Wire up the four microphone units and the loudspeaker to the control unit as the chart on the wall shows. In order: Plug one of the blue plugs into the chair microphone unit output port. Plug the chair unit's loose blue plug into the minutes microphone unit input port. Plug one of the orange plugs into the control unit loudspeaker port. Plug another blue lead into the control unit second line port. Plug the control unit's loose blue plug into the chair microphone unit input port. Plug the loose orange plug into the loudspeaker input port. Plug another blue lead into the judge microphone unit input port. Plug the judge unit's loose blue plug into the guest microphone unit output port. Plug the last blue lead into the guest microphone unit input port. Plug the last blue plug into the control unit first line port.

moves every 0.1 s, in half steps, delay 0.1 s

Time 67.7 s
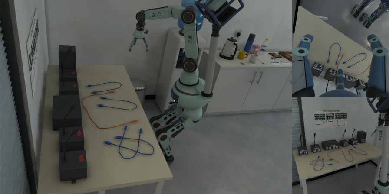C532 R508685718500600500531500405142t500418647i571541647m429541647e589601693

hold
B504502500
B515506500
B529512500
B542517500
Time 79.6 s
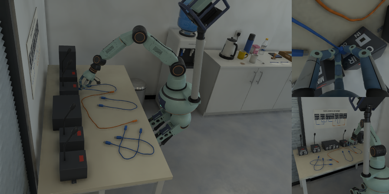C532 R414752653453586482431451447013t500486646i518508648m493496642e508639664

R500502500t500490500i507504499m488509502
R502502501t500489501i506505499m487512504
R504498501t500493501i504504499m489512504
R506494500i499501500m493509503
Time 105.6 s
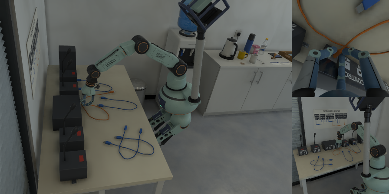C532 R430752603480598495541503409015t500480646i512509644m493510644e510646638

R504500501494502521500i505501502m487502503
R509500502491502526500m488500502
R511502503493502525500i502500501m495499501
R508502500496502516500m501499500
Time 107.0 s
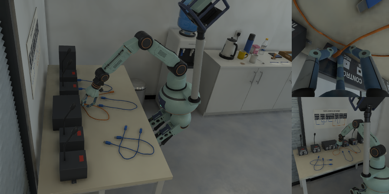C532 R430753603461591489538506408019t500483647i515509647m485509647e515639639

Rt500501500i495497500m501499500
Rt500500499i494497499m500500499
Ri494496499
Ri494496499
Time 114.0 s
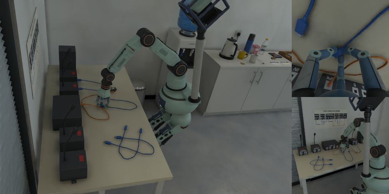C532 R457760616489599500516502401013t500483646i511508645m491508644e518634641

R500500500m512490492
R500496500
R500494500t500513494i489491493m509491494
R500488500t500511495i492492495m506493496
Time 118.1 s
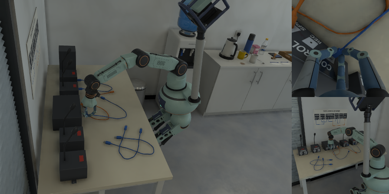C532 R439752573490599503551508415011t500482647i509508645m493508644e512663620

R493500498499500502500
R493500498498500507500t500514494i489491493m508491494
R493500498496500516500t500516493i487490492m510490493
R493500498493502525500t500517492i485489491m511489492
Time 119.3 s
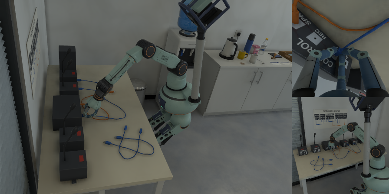C532 R438752572457590494548517414011t500482647i510508644m495508643e519646622

R491494496499500502500t500524486i477485483m518484484
Rt500529482i472482477m523481478
R488494495i471481476m523481478
R483492492t500529482m523481478
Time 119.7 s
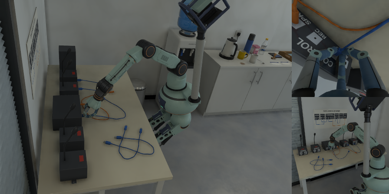C532 R438752572457590494547517414010t500483647i510508644m496508643e519646622

R481492491
R477494492
R475494493
R479494492
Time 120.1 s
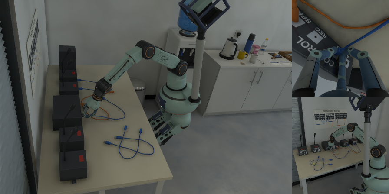C532 R436752571457590494547517413010t500483647i510508644m497509643e519648622

R479494492
hold
hold
R488496495499498502500t500526484i474483479m519485482
R498498499t500513492i487491491m505493493
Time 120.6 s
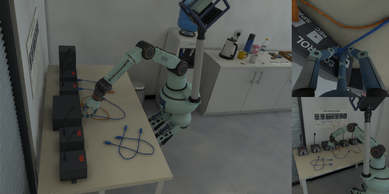C532 R436752571458590495547517413010t500483647i510508644m498509642e518648622

R500498500499500502500t500497498i506501500m488503502
R500498500t500491500i513505503m482507504
R500498500t500491501i515505504m480507505
R504500501t500493501i514505503m486503503
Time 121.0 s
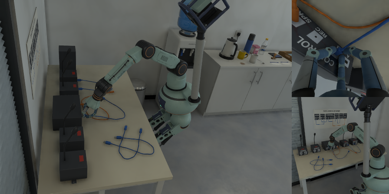C532 R436752571457590494547517413019t500479646i514510644m489511644e519647622

R504498501t500498500i505502501
R504494501i500501500m491500502
R509484502t500501500i497499499m492499501
R514474504m493499501
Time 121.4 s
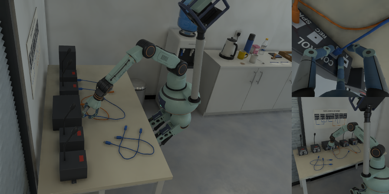C532 R438752572457590494547517413038t500473646i525514647m479514646e519646622

R521468506
R525464507m502500500
R539474512m504500500
R553484516
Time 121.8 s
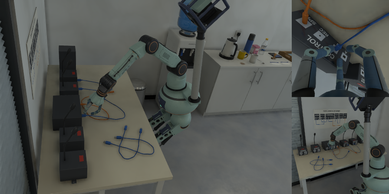C532 R443744573457590494547517413038t500474646i523513646m474513647e523639625

R559488518
R555490517
R534494509501500498500
hold
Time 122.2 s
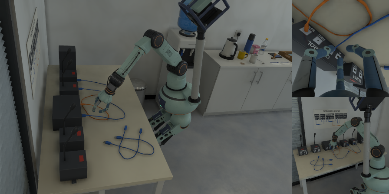C532 R454742576457590494547517413036t500474646i523513646m477513647e529630628

hold
hold
hold
B499497500
B499493500
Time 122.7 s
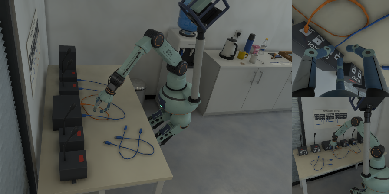C532 R455741577457590494547517413036t500474646i523513646m477513647e530629628

B499489500
B499484500
B499479500
B499475500
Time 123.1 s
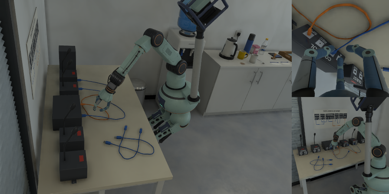C532 R454742581457590495547517413036t500474646i523513646m477513647e529629633

B499473500
B498470500
B498468500
B498466500
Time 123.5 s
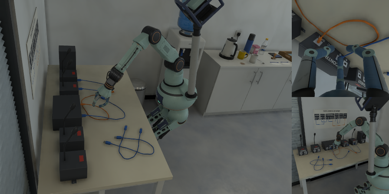C532 R451742593458590494547517413036t500474646i523513646m477513647e526629644

B498464500
B498463500
B498463500
B498464500
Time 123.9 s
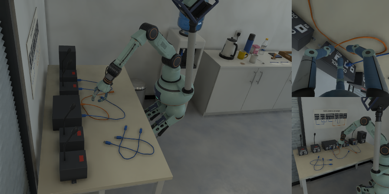C532 R447742606458590494547517413036t500474646i523513646m477513647e522629659

B498466500
B498468500
B498470500
B499473500
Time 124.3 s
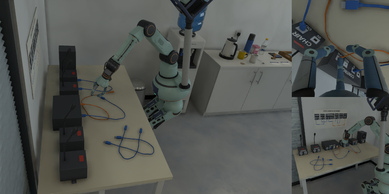C532 R443741623458590494547517413036t500474646i523513646m477513647e517629674

B499476500
B499480500
B499484500
B499489500
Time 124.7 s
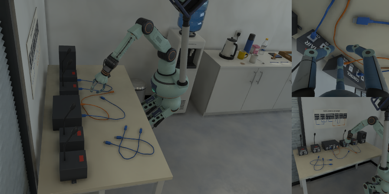C532 R440742633458590494547517413036t500474646i523513646m477513647e515629685

B500494500
hold
hold
hold
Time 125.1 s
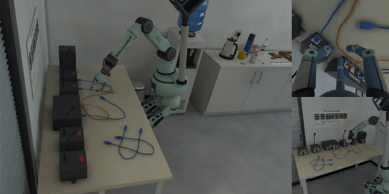C532 R439741637458590494547517413036t500474646i523513646m477513647e514629688

hold
hold
R521504502500518494500
R540506503499536488500
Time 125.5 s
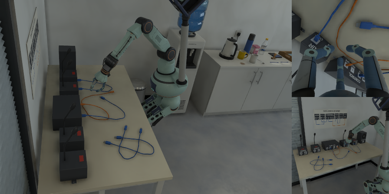C532 R439741636458590494547517413036t500474646i523513646m477513647e514629688

R549504502497544484500
R549502502497550482500
R549508504495552483500
R545516504493552483500
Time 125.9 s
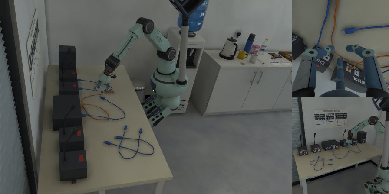C532 R449742638468594505518511402036t500474646i523513646m477513647e516629686

R538524503491552482500
R532534503489552482500
R524540503490548486500
R517540501491540490500
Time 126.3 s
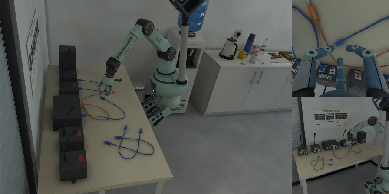C532 R458748639482598508479505402036t500474646i523513646m477513647e515631684

R511526501494522493500
R504510501
hold
hold
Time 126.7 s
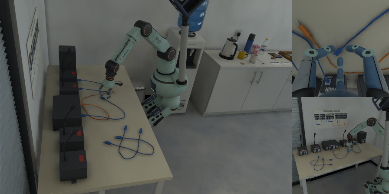C532 R461754639489599507461502408036t500474646i523513646m477513647e513634683

R500500500
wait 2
R482510501499496498500t500502500i498499500m503499499
R468520503499490498500t500506498i492496497m509495496
R472526504499492498500t500502500i498499500m504498499
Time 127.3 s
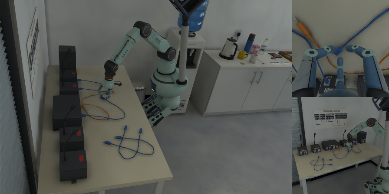C532 R459755639490599506463502407034t500475646i522512646m478512646e512635683

R484526501499496498500t500506498i493496497m508496497
R494518500t500502501i499499502m501500502
R498510501t500503501
R501506502t500502501i499500502m500500502
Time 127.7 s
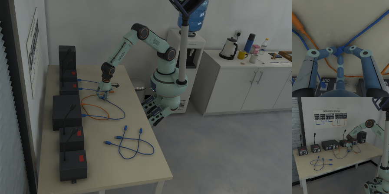C532 R455760639491599506466502406022t500480646i516510645m484509645e508640682

R500504500t500504501i497498501m503498501
R500504500t500505500i496497500m504497500
Rt500499500i496497500m505497500
Rt500499499i498498500m500500499
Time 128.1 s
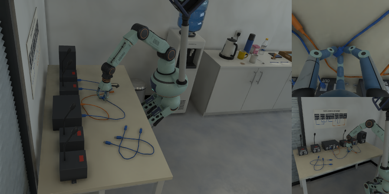C532 R456760639490599506466502406020t500482648i515509647m485509647e508640682

Rt500508496i493495496m508495495
Rt500516494i487492493m513492492
Rt500519491i483489489m517489489
Rt500517492i483489489m517489489
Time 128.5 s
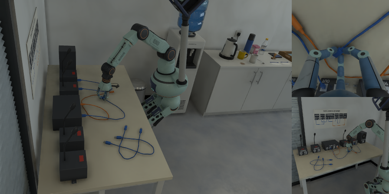C532 R456760639491599506466502406014t500483647i512508646m490508645e508640682

R500500500
R500498500t500512495i491492494m507492495
R500494500
R500488500
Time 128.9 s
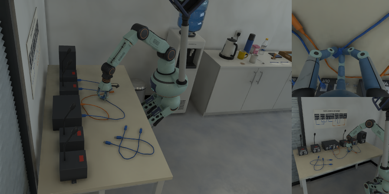C532 R456760639490599506466502406012t500483647i510509645m493508644e508640682

R500482500
R500478500
R500476500
R500478500
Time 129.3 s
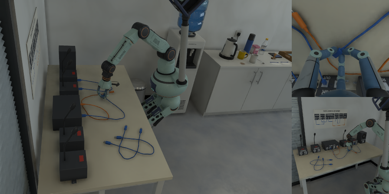C532 R455757639490599506466502406012t500482647i510509645m493508644e509638683

R500484500
hold
R500498500
hold
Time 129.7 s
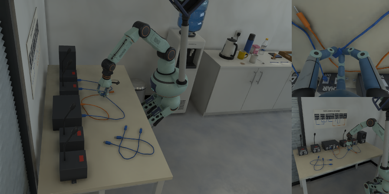C532 R456753639490599506466502406012t500482647i510509645m493508644e510636684

hold
R485484500500486500500
R468470499502470499500
R452476499503458497500
R439492499505450496500
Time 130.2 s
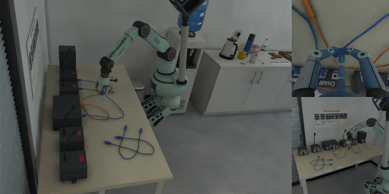C532 R451749639490599505481503402012t500482647i510509645m493508644e510636685

R433504499506446498500t500514493i489491493m509491494
R434508496504444499500t500516493i487490492m510490493
R436510494504446501500t500517491i485489490m512489491
R437512491504448501500
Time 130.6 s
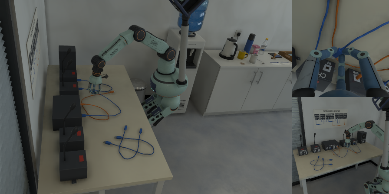C532 R438750639490599505517506402012t500483647i510509645m493508644e503644684

R445510491504458501500
R456508492502470501500t500517492
R475504493501484502500t500514493i488490492m509490493
R490500495t500513495i490491494m508491495
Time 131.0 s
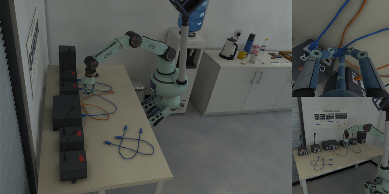C532 R425752637489599505549509413012t500483647i510509645m493508644e497656682

R498500499t500512494i491492494m507492495
hold
Rt500513494
hold
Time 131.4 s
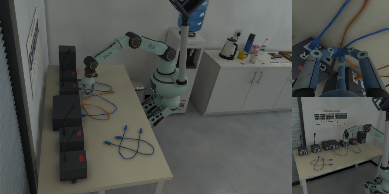C532 R424752637488599504549510413012t500483647i510509645m493508644e497657682

hold
R491500498502498499500
R483500499
R483502499501498498500
R489500499
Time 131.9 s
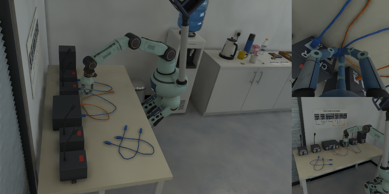C532 R423752636488599505550510414012t500483647i510509645m493508644e496659681

R491500498
R493500498
R493500498499500504500
R494500500496500509500
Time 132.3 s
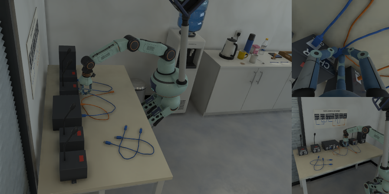C532 R420752636489599505551510414012t500483647i510509645m493508644e495663681

R496500499495500518500
R496500501494500529500i489491493m508491494
R498498501491500534500t500515493i487490492m510490493
R498498499489500534500t500516492i485489491m511488492
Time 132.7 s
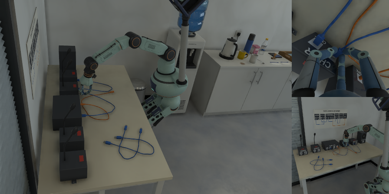C532 R419753636480598503549513414012t500483647i511509645m493509644e498655682

R498498501491500534500t500517491i485489490m512488491
R498498501492500531500
R498498499494500521500
hold
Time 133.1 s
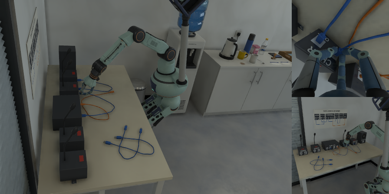C532 R419752636454589496545519413011t500483647i511508644m495509644e503645684

hold
hold
R493496498t500524486i477485483m518484484
R491496496t500529482i472482477m523481478
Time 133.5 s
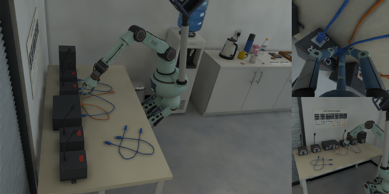C532 R420752636452587495545519413011t500483647i510508644m495509644e503644684

R488496495m523480477
R485496492i472481477
R481496491t500529482
R475496493
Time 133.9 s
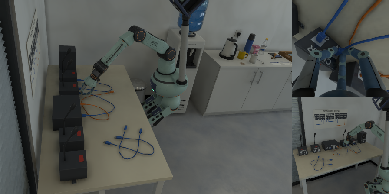C532 R419752635452588495544519413010t500483647i510508644m497509643e503645683

R472496491
R477496492
R477496492
R477496492
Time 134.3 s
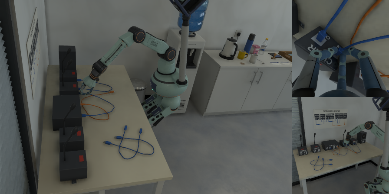C532 R418752635452588495544520412010t500483647i511508644m498509642e502647683

hold
hold
R488498495501498502500t500526484i474483480m519485482
R498498499500500500500t500513492i487491492m505493494
R499500498t500497498i505501500m488503502
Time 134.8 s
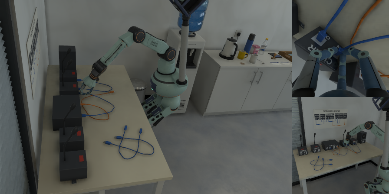C532 R418752635453588496544520412010t500483647i511508644m498509642e502646683

R500500500t500491500i512505503m482507504
R500498500t500490501i514505504m480507505
R502500501t500492501i513505503m485502503
R504498501t500498500i505502501m493500501
